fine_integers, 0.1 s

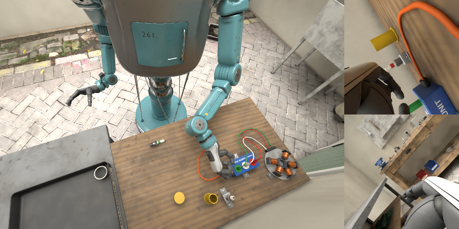R 190 -433 744, 99 -17 1, -17 -98 -7, 96, tips 15 -12 123, 21 106 124, 4 106 125. L 577 264 846, 23 92 -31, -96 26 9, 4, tips 17 -33 106, 18 -59 108, 7 -45 63. Base. Camera 661 -16 1460, -47 8 -88, 8 100 5
18973,-43319,74428,21422,-2555,21850,9600,1501,-1199,12308,2122,10562,12426,403,10632,12533,57730,26398,84557,-11663,16352,9480,401,1678,-3276,10632,1849,-5855,10814,678,-4499,6271,0,0,0

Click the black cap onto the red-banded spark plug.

18973,-43302,74449,21424,-2549,21847,9600,1500,-1198,12309,2123,10560,12426,403,10630,12534,56872,23698,86840,-11732,18173,9068,1241,1678,-2776,10632,1757,-6655,10830,678,-4299,6971,8,-5,-3
